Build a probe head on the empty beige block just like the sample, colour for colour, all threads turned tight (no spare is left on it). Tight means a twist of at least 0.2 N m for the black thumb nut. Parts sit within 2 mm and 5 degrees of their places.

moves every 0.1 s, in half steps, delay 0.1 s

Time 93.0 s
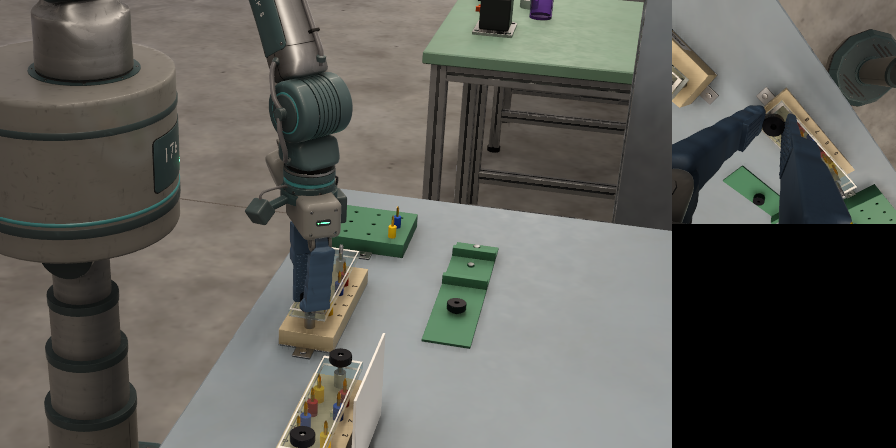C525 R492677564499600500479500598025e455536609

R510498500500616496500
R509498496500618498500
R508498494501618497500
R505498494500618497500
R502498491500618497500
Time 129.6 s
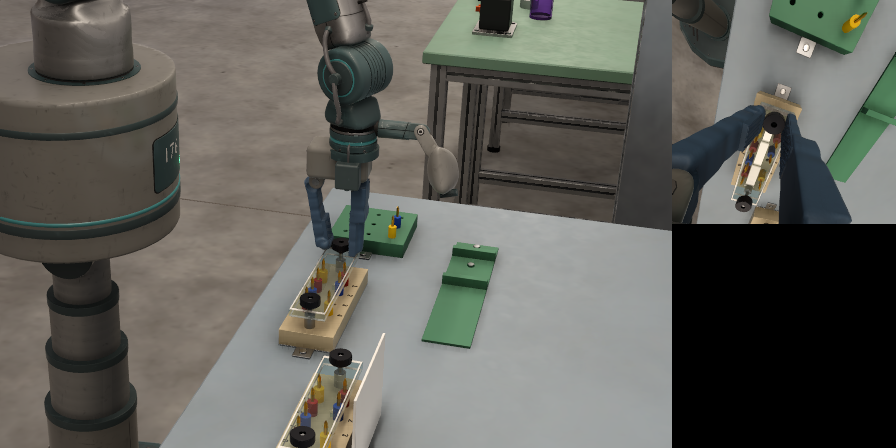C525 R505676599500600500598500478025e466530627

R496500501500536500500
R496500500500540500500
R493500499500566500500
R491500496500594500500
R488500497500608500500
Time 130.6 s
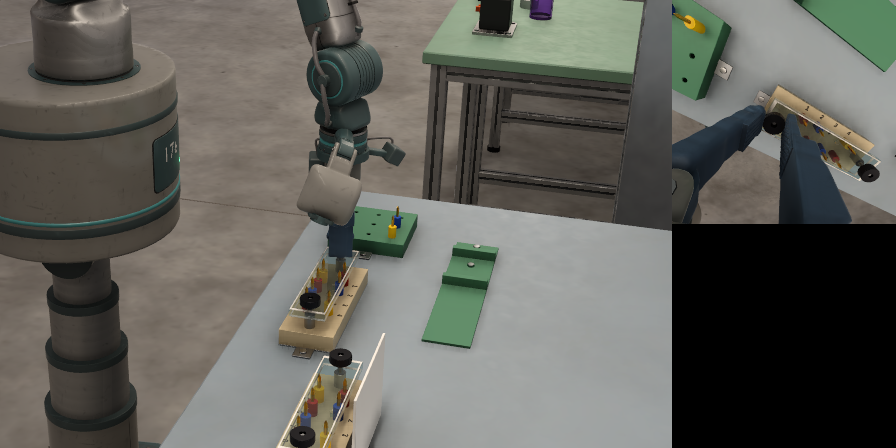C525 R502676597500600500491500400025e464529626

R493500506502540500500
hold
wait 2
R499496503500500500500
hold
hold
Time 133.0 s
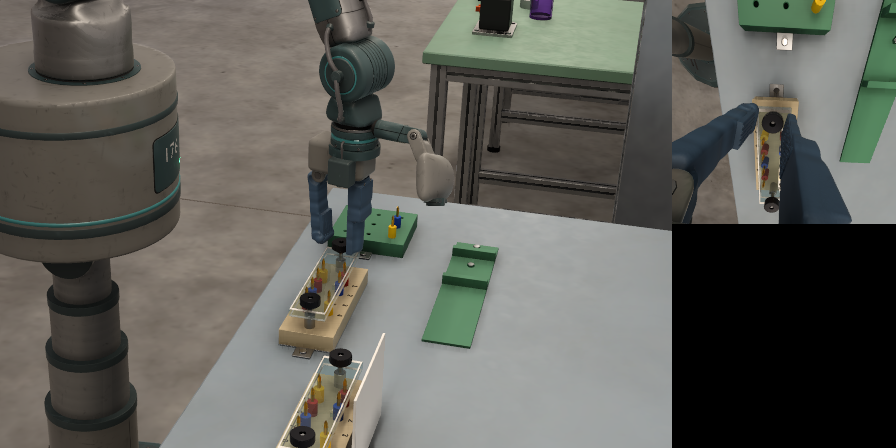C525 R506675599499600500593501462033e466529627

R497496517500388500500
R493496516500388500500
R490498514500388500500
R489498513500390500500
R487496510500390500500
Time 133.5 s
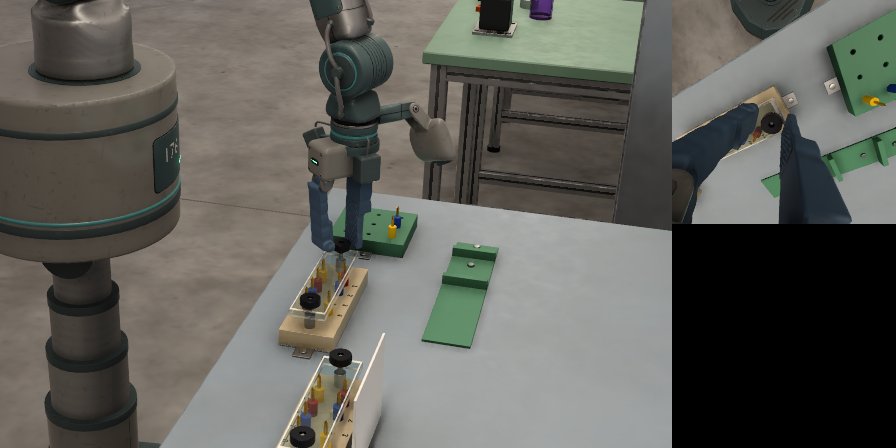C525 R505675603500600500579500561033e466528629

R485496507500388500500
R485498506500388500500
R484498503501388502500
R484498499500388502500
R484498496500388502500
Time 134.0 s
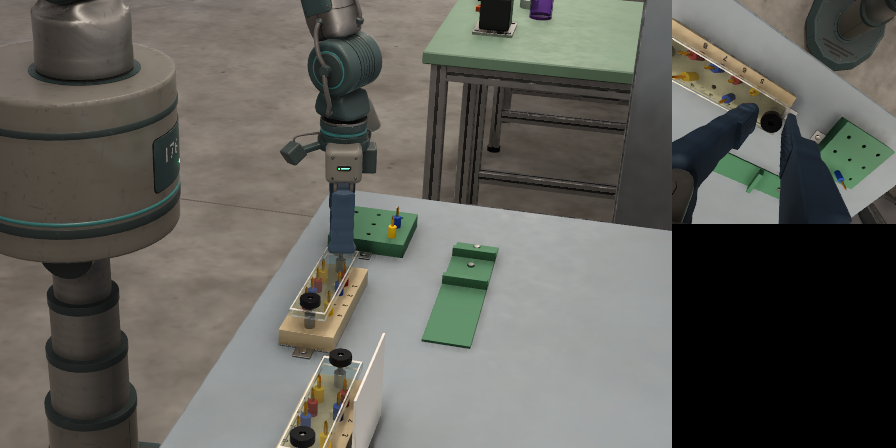C525 R502675604500600500487500599033e464527629

R485498495497388501500
R488498493497388501500
R490496490500388500500
R494496487500388500500
R496498486498390501500
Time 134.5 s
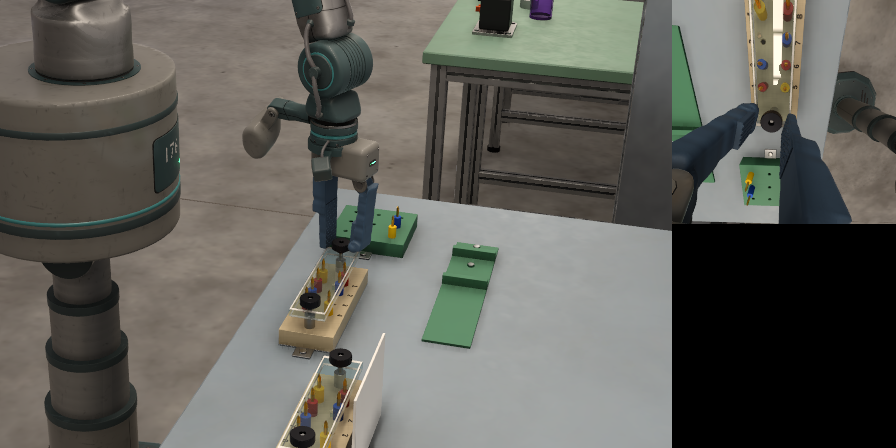C525 R499675602500600500408500539033e463526628

R500498488498388502500
R502498490498398502500
R505502495498424500500
R504504500498452499490
R503502502500478500500
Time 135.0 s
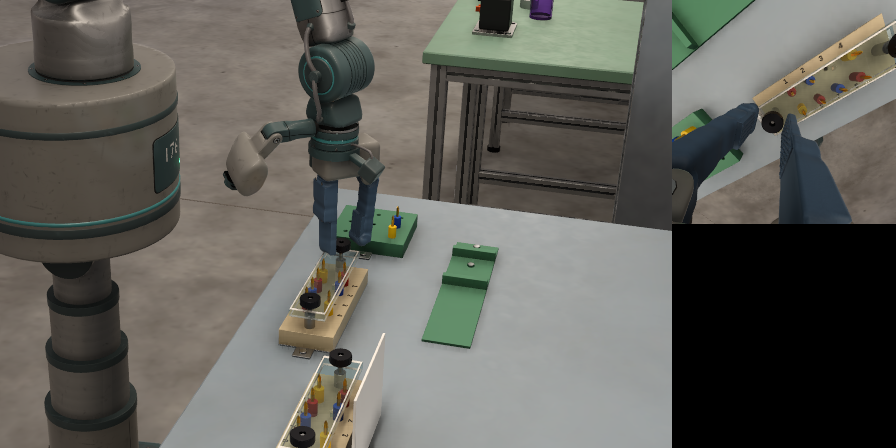C525 R499676599500600500413500450033e463528626

R501498503500494500500
R500498503498500499496
hold
hold
R499498502500512500500
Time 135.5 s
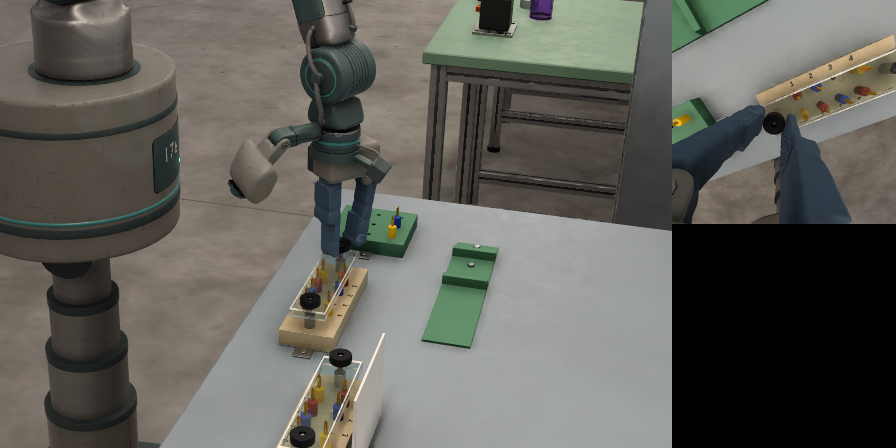C525 R499676599500600500419500441025e463528626

R498498506501538498500
R497498508501568498500
R496498511501596498500
R499498515501612498500
R500498514502618498500
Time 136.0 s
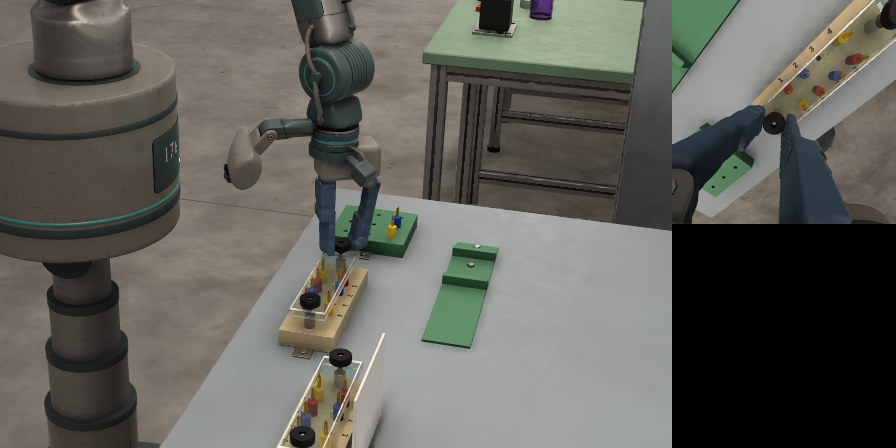C525 R499676600500600499401500483025e463528627

R503498514502618498500
R506498513501618498500
R506498511502616499500
R508498509502616499500
R510498507500618497500
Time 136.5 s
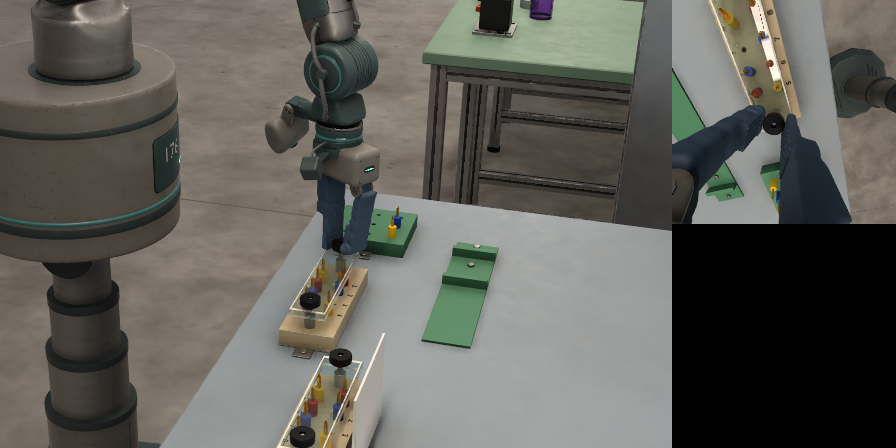C525 R500676603499600500439500580025e465528628

R511498505500618496500
R510498502501618496500
R510498500500616498500
R509498496500616498500
R508498494499618498500
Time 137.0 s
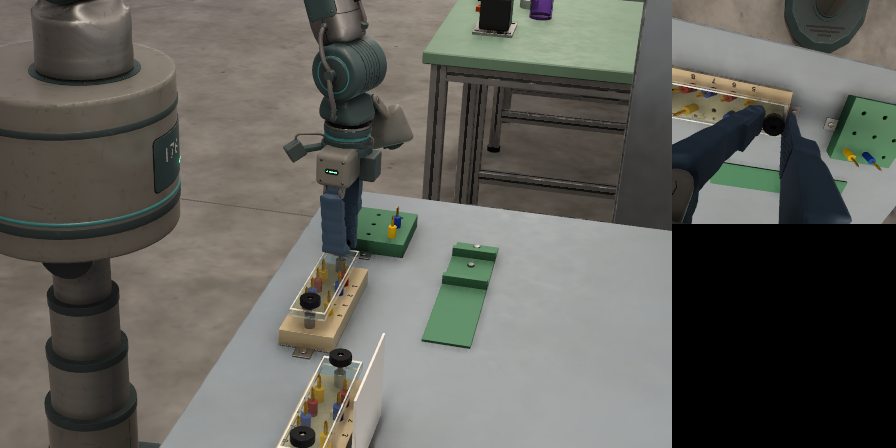C525 R503677603499600500543500590025e466528629

R507498492500618497500
R503498490498616499500
R501498489498616499500
R497498489500618500500
R494498490500618498500
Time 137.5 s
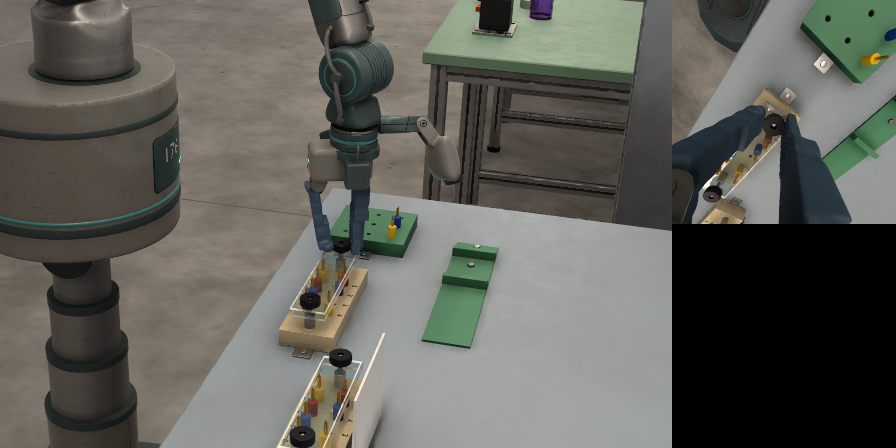C525 R505677600500600500600500504025e466530628

R492498491498616500500
R488498492498616501500
R487498495500616500500
R486498498500618500500
R484498500499618502500
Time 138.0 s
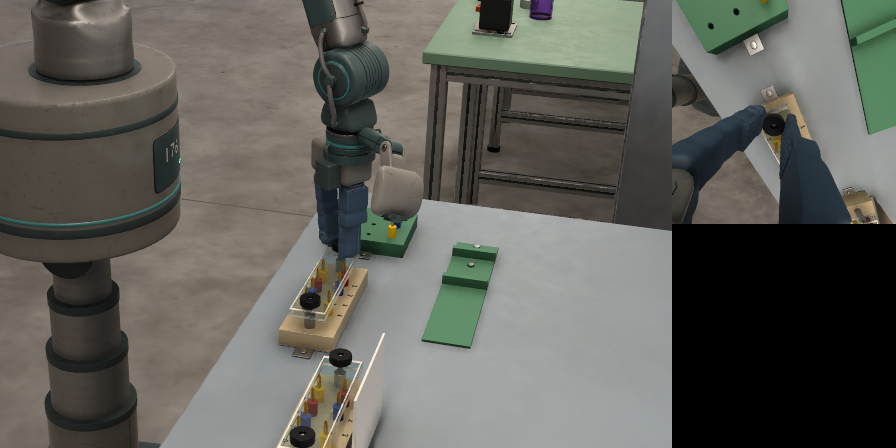C525 R504677598501600501550500413025e465530626

R485498502499610502500
R486498505500592500500
R489498505500566500500
R493498504501532502500
R495498504
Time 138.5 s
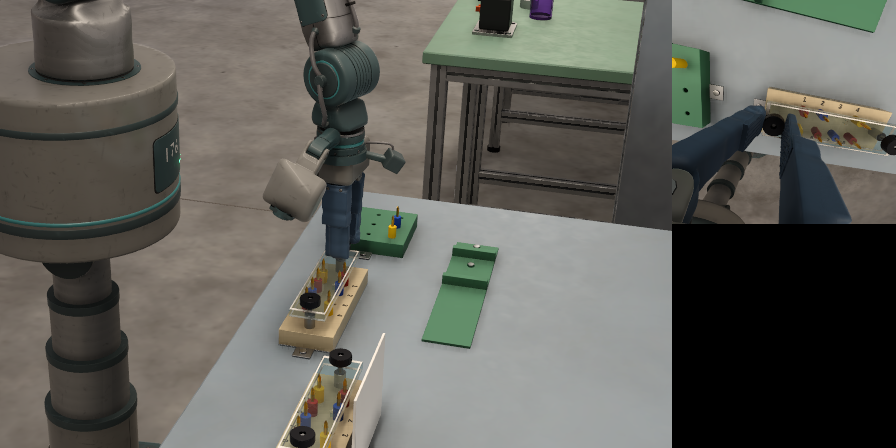C525 R501677597501600499462500407025e464529626

hold
hold
R497498503500498500510
R497498503500498500508
hold
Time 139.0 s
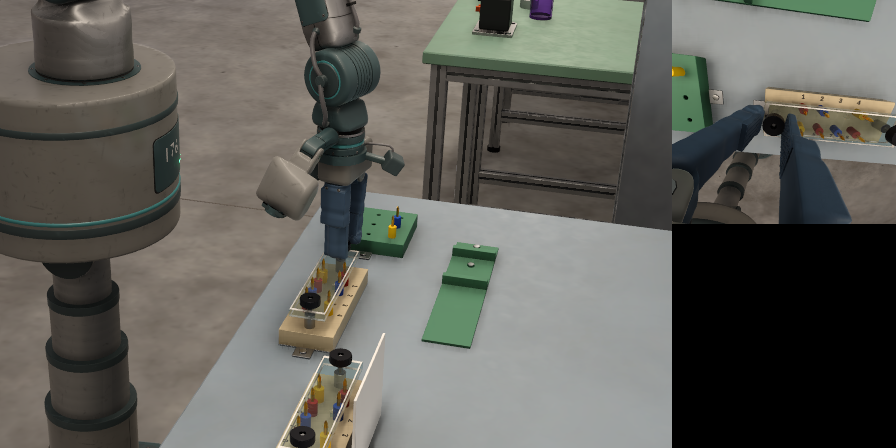C525 R501677597500600500459500409033e464529626

hold
R499496503500492500500
R499492498500474500500
R503490497500450500500
R509492497500420500500
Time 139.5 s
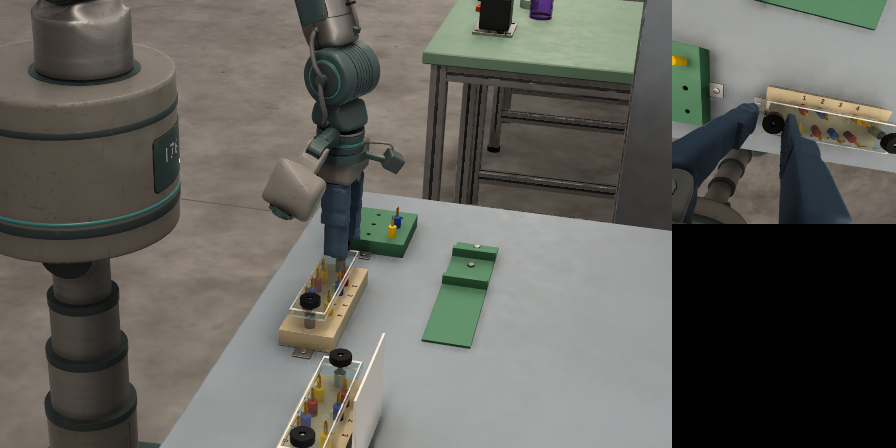C525 R501676597500600500471500404033e464529625

R513496501500398500500
R512496505500388500500
R511496508500388500500
R511498510498388499500
R509498513498388499500
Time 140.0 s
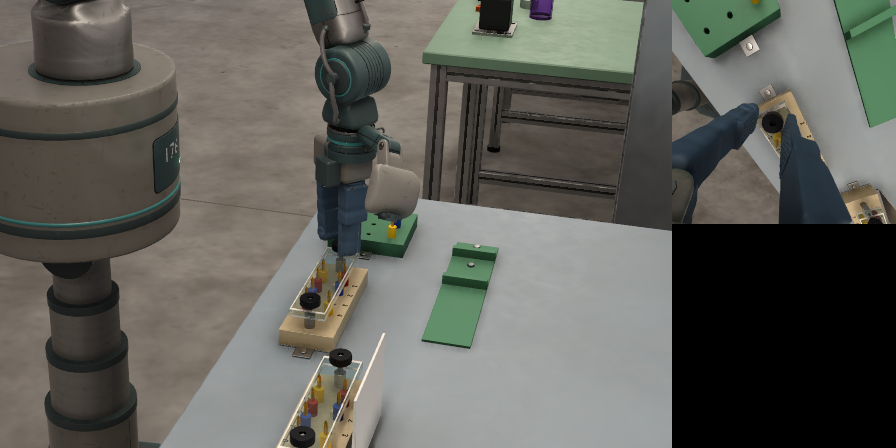C525 R504676597500600500562500421033e465529626

R505498515500388500500
R503496515500388500500
R500498515500388500500
R497496517500388500500
R495496516500390500500
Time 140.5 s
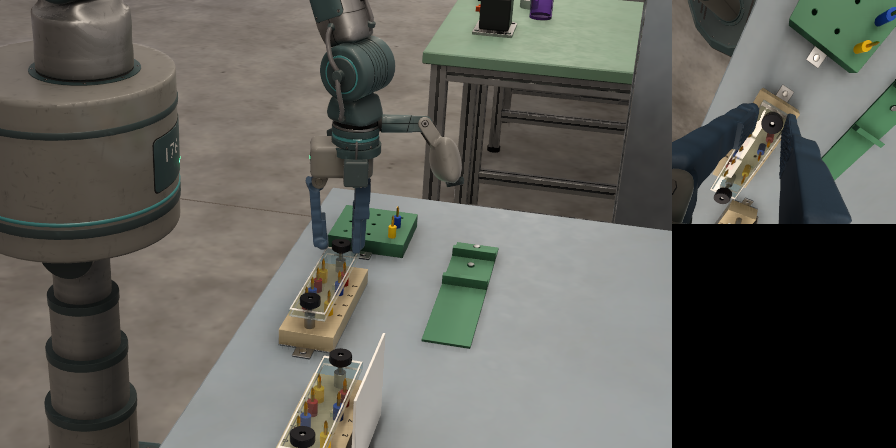C525 R506676601500600500599500514033e466529628

R492498515500390500500
R489498513500388500500
R487496510500388500500
R484496509498388501500
R483498507498388501500
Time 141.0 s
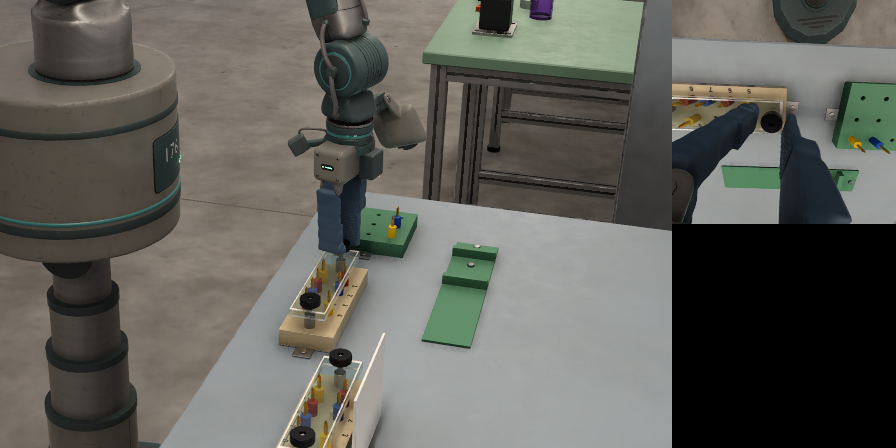C525 R504676604500600500538500592033e465528629

R484498503501388502500
R484498499500388502500
R484498496500388502500
R485498495499388502500
R488498493500388500500
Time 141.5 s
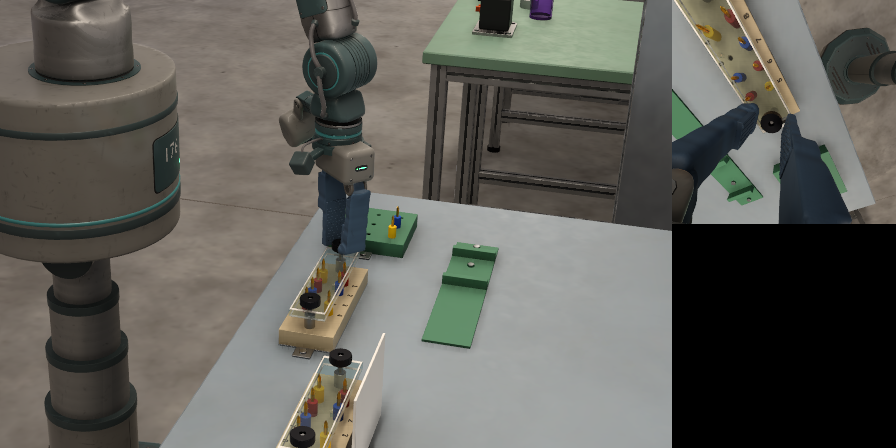C525 R500676603500600500439500580033e464527629

R491496489500390500500
R494496487498390501500
R496498486498388501500
R498498488498388500500
R502498490498398500500
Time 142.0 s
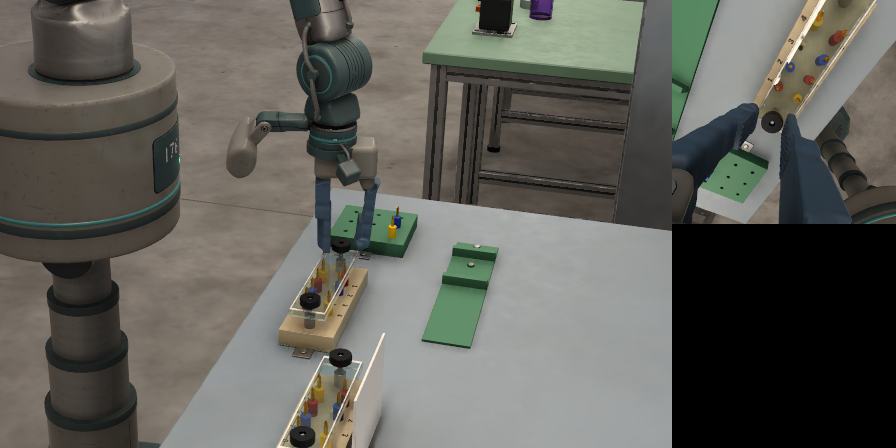C525 R498676600500600500401500488033e463527627

R505502495498422500500
R504504500499450502490
R503502502500478500500
hold
hold
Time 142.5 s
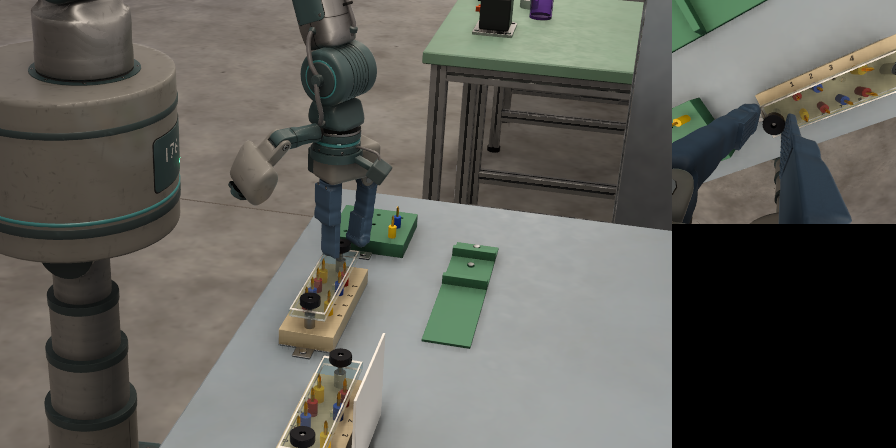C525 R500677598500600501419500441025e463528626

R498498503498512499500
R496498505500538500500
R496498509500568500497
R496498511500594500500
R497498514501610498500
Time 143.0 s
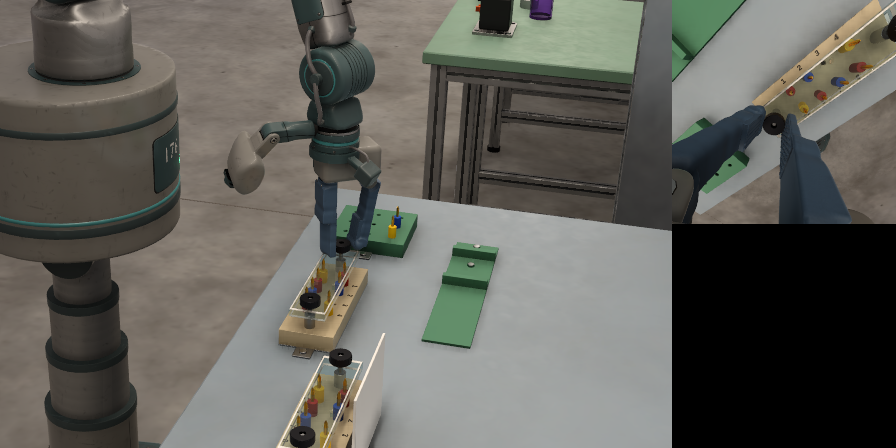C525 R499677599500600500404500473025e463528626

R500498514502618498500
R503498514502618498500
R504498514502618499500
R506498512502618499500
R508498509502618499500
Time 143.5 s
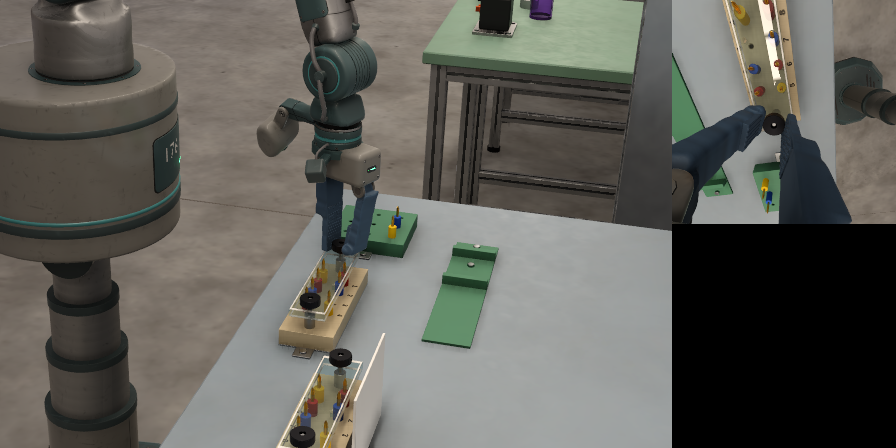C525 R500677602499600499431500573025e464528628

R510498507502616497500
R511498505502616496500
R510498502500618498500
R510498500500618498500
R507498496500616498500
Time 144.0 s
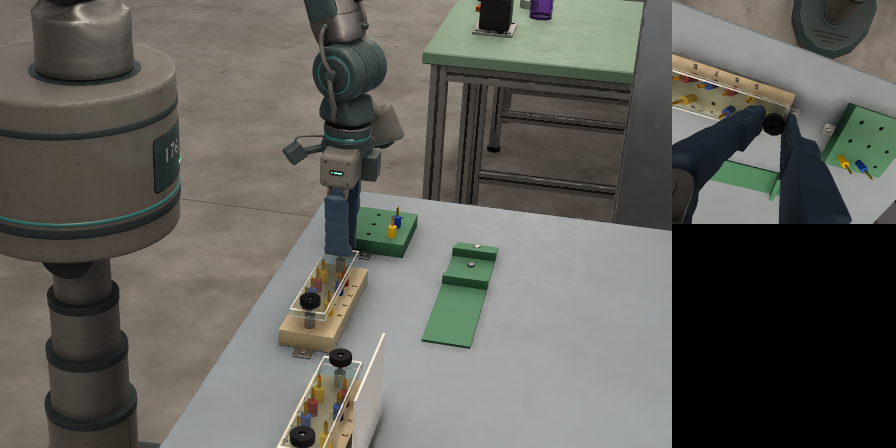C525 R503677603499600500533500595025e466528629

R506498495499616498500
R505498494500618497500
R502498491500618497500
R500498491499618497500
R496498491500616500500
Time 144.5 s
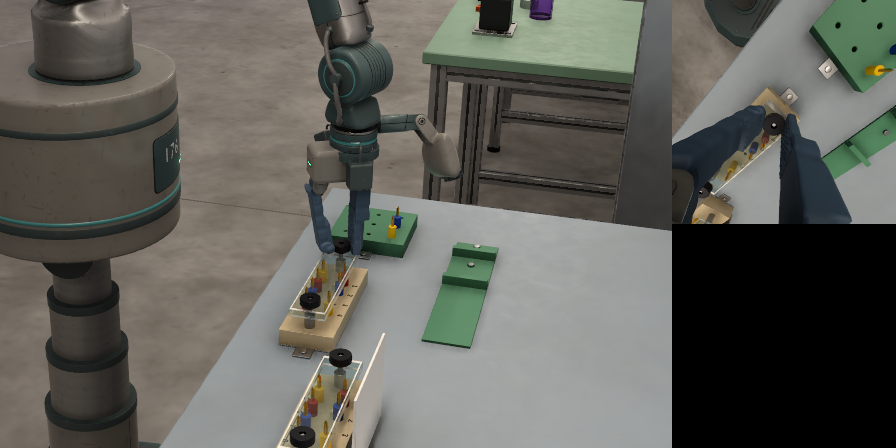C525 R505677601500600500599500515025e466530628

R494498492500616500500
R492498491498618500500
R489498494498618501500
R487498495499618498500
R489498498499604499500
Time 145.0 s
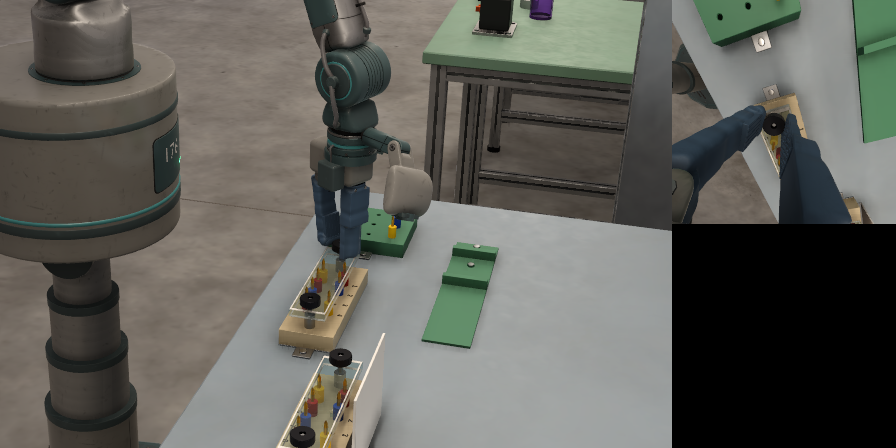C525 R504677598500600500559500419025e465530626

R490498501500574500500
R493498502499550502500
R493498503500540502500
R494498503500538500500
R494498504500538500500
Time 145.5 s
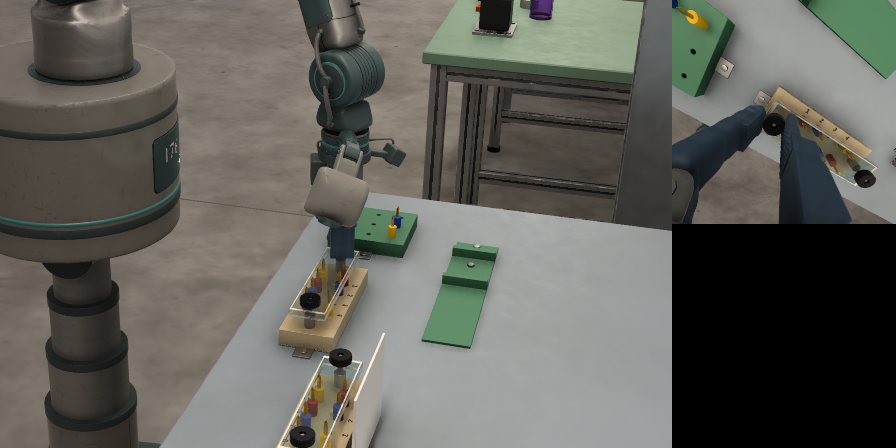C525 R502677597500600500503500400025e465530626

R492498504500544500500
R492498505500554500500
R491498506502554500500
R495498504502532499500
hold
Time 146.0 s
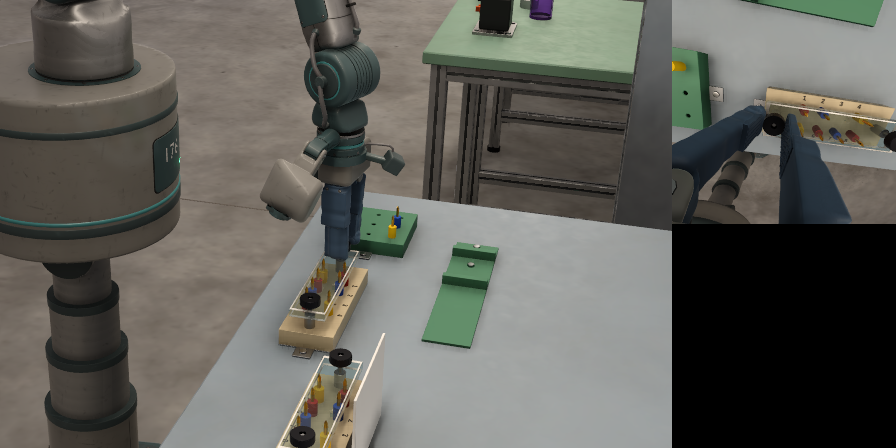C525 R501677597500600500460500408025e464529625

R497498503
hold
R497498503500500500508
hold
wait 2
R501496502500492500500
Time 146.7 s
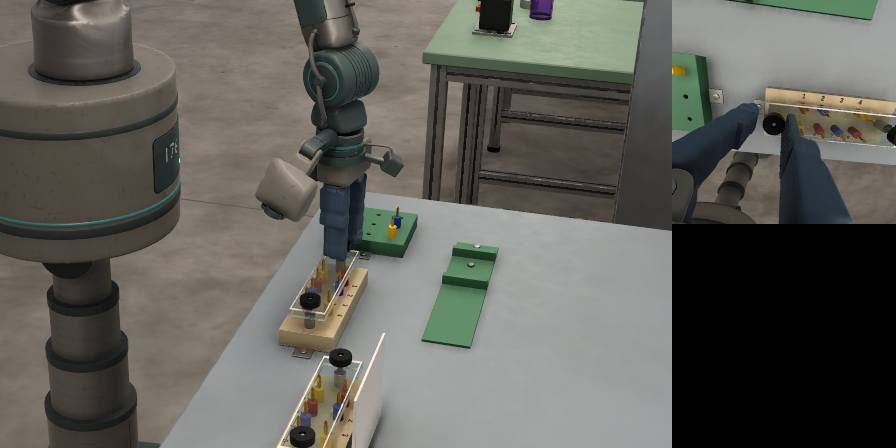C525 R501677597500600500459500409033e464529625

R501492497500474500500
R505490496500448500500
R508492497498418501500
R511496502498398500500
R512496505500390500500
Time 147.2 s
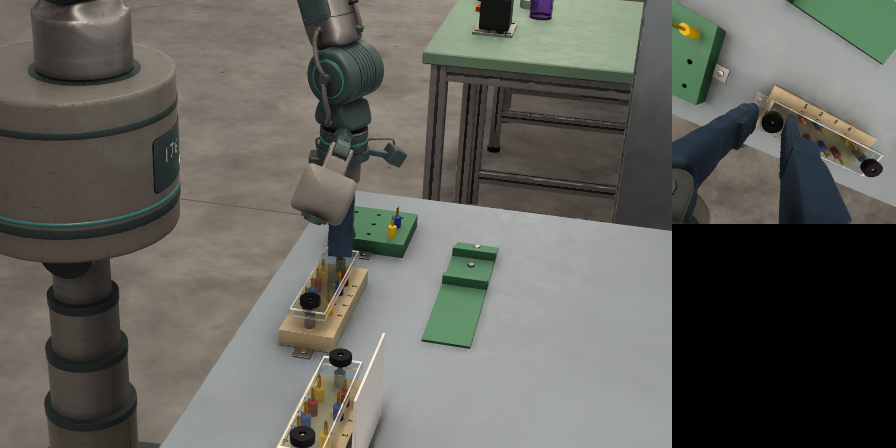C525 R502676597500600500505500400033e464529625

R511496508500388500500
R510498508500388500500
R509498513500388500500
R506498514500388500500
R504496517499388498500
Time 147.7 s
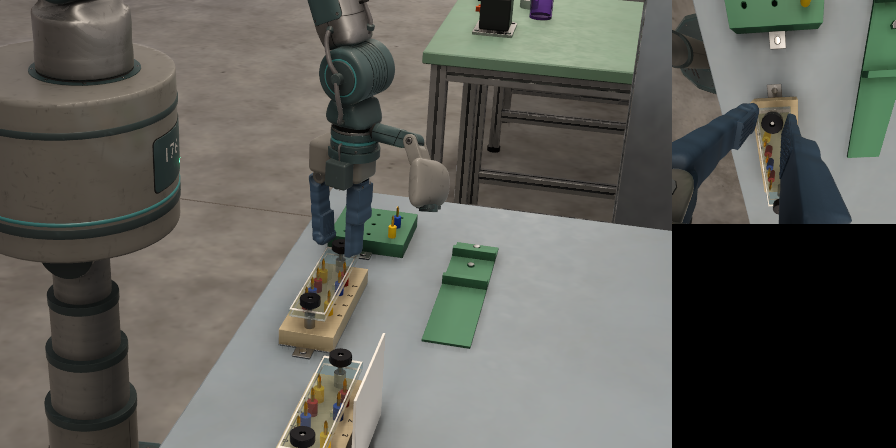C525 R505676598499600500588501453033e466530627

R500496517499388498500
R497496517500388500500
R493498516500390500500
R492498515500390500500
R489498513500388500500
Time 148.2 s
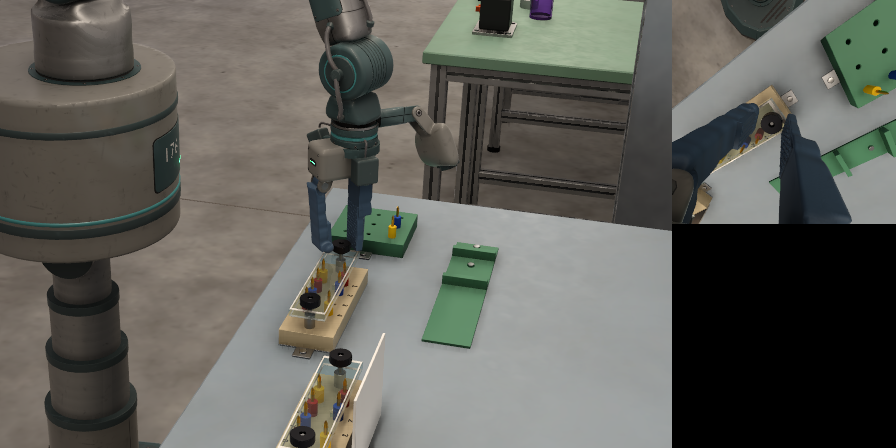C525 R505676602500600500585500552033e466529629

R487496510499388502500
R485496507498388501500
R485498506501388502500
R484498503501388502500
R482498499500388502500
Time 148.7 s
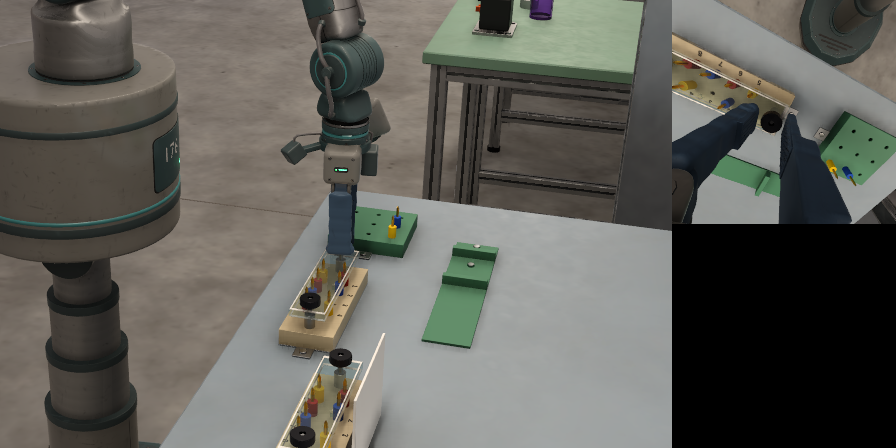C525 R502676604500600500497500600033e465527629

R484496496500390500500
R485498495500390500500
R488498493499388502500
R491498489499388501500
R494498487498388501500
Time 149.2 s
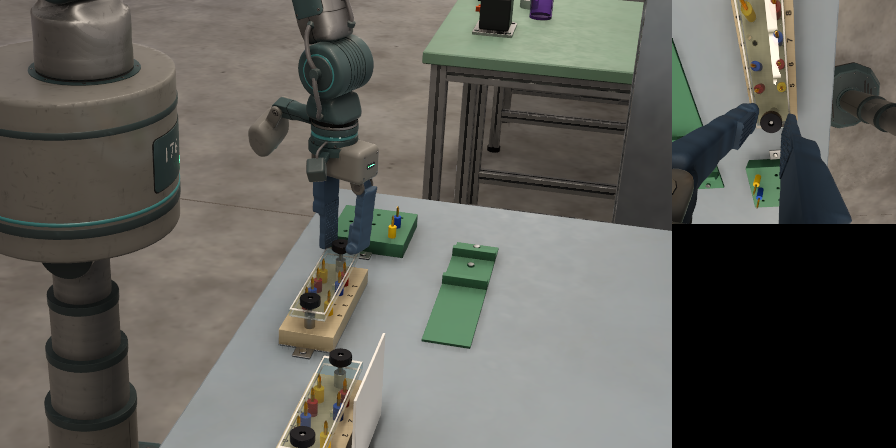C525 R499676602500600500413500549033e463527628

R494498487498388501500
R498496488498388500500
R502498490500398500500
R505502495500422500500
R507504499498452499490
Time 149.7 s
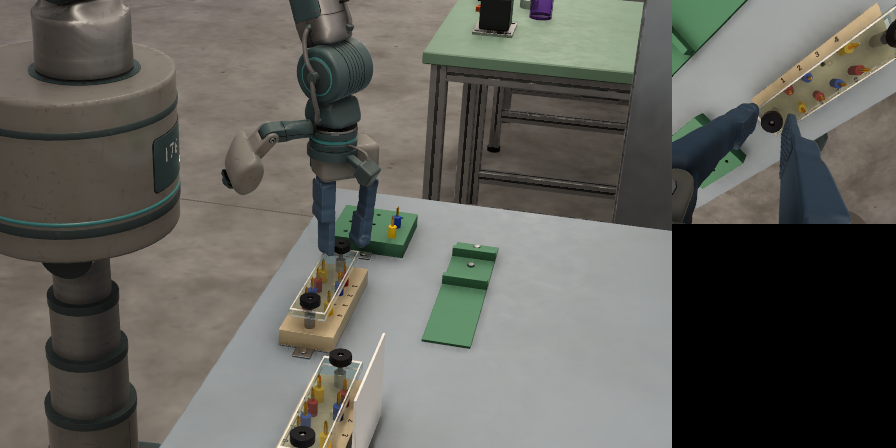C525 R499676599500600501411500454033e463528626

R503500502498478499500
hold
hold
R499498502500502500497
hold
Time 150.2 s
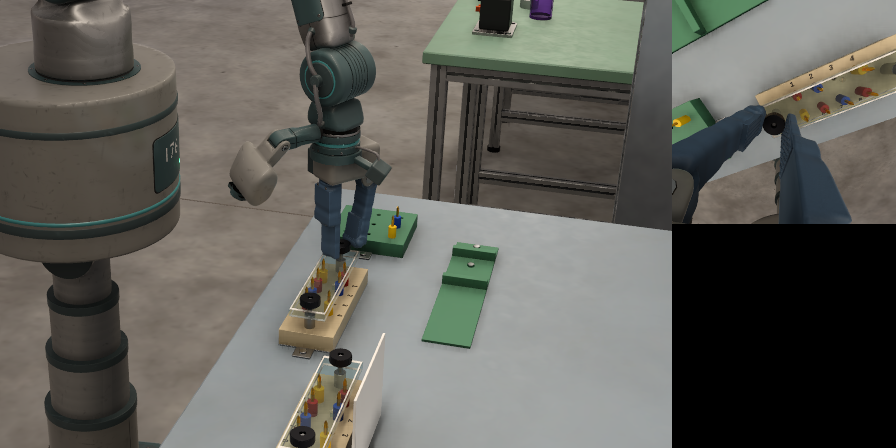C525 R500677598500600500419500441025e463528626

R498498503500512500500
R496498505500538500500
R496498509500568500500
R496498511500594500500
R497498514500610500500
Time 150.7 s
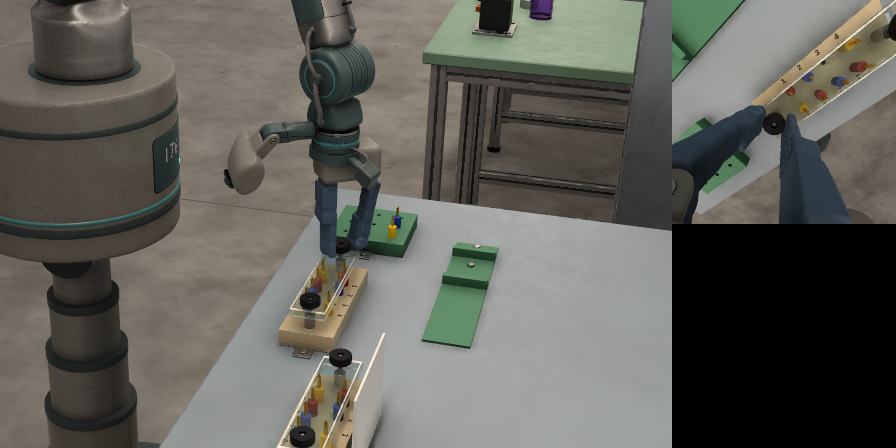C525 R499677599500600500404500473025e464528626

R500498514500616498500
R503498514500618498500
R506498513501618498500
R506498511502618499500
R508498509502618499500
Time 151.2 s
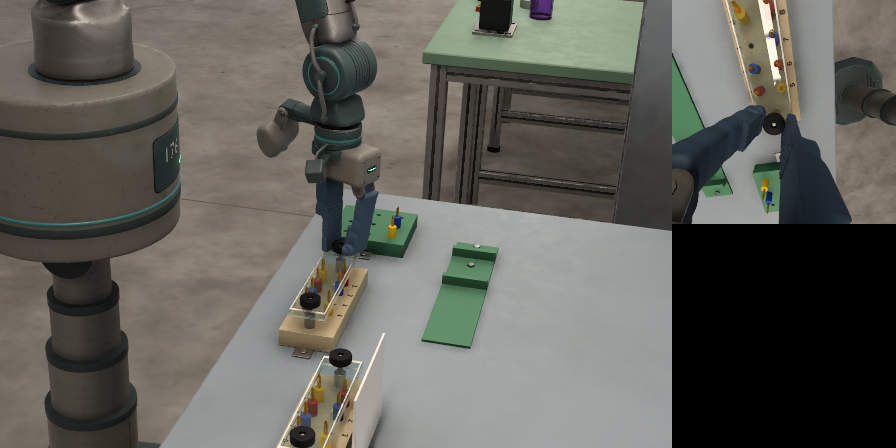C525 R500677602499600499431500572025e464528628

R510498507502618497500
R509498504502618496500
R510498502500616498500
R510498500500616498500
R507496496500618498500
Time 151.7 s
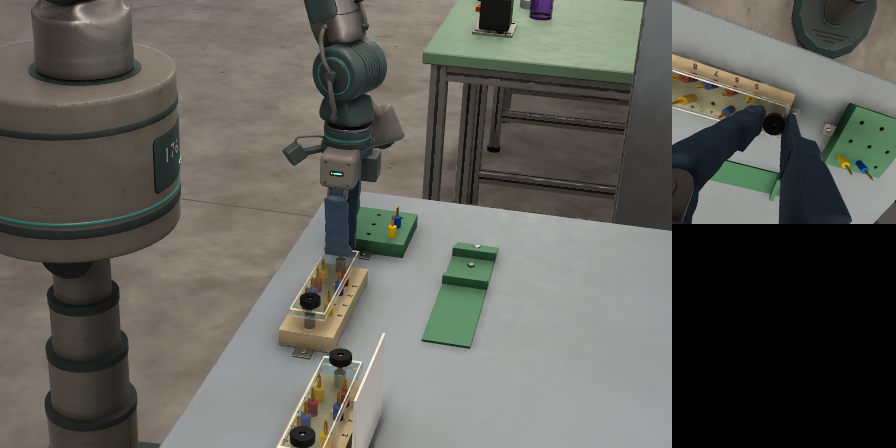C525 R503677603499600500532500595025e466529629

R506496495499618498500
R504496492500616497500
R502496491500616497500
R500496491499618497500
R496496491500618500500
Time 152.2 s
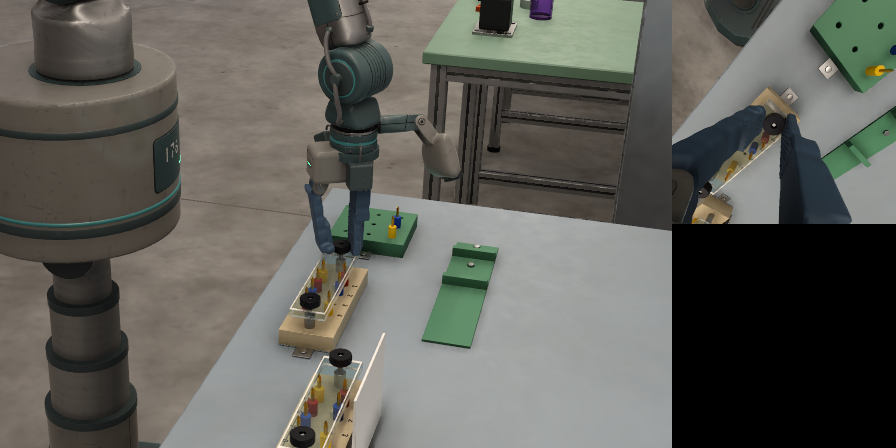C525 R505677600500600500599500515025e466530628

R494496492500618500500
R492496491500618500500
R491496493497604499500
R490496497497574500500
R493496499500550500500
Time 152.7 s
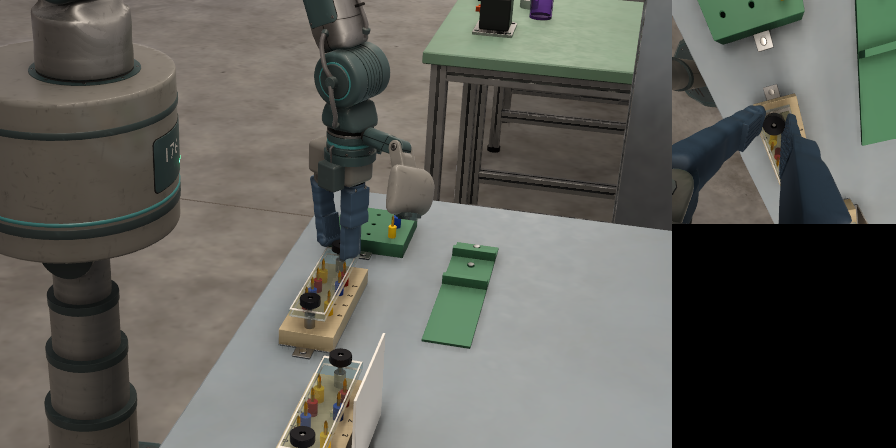C525 R504677598500600500565500424025e465530626

R494496501500540500500
R494496501500538500500
R495496502500538500500
R493496501500550500500
R489496502500580500500
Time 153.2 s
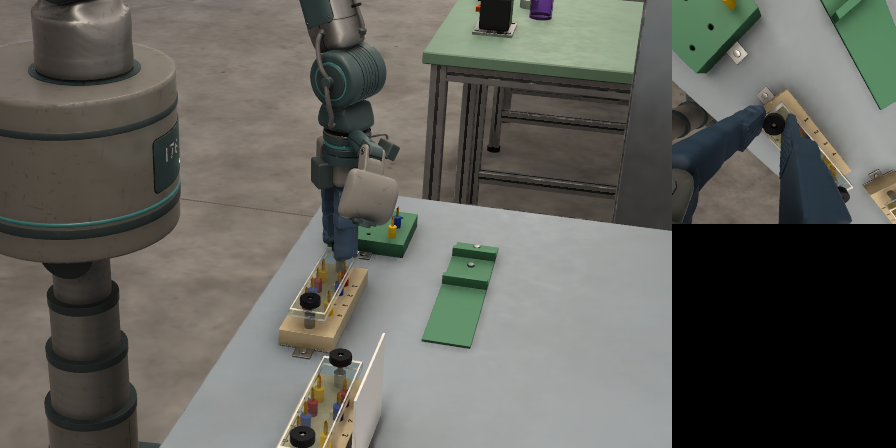C525 R503677597500600500531500405025e465530626

R487496503502598500500
R488496503502592500500
R491496505500566500500
R495496504500534500500
hold
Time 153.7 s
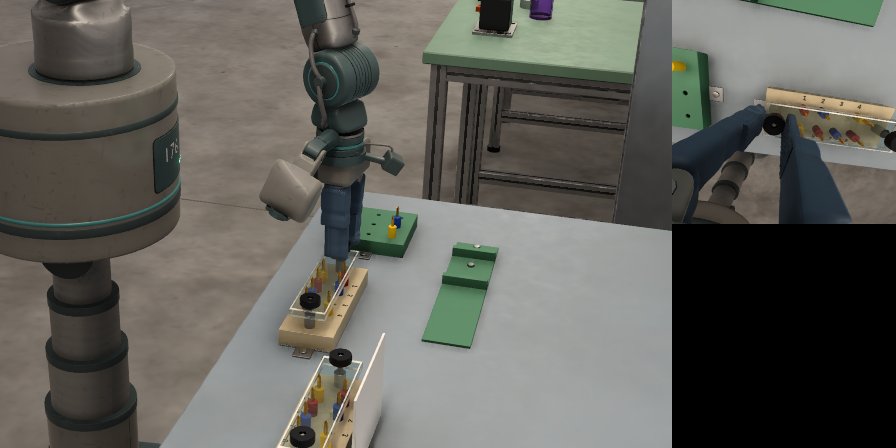C525 R501677597501600500460500408025e464529625

hold
R497496503501498502508
hold
hold
hold
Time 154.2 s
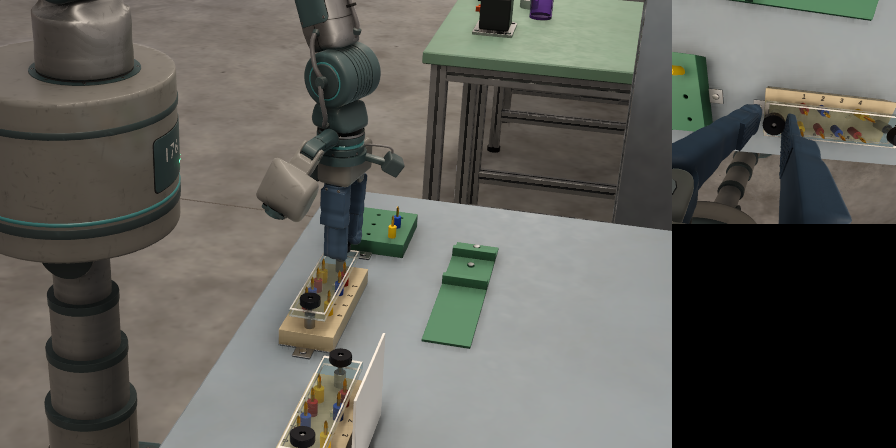C525 R501677597500600500459500409033e464529625

R499496503500498500500
R500494500500484500500
R503490497499464498500
R507490495499436498500
R510494497500412500500
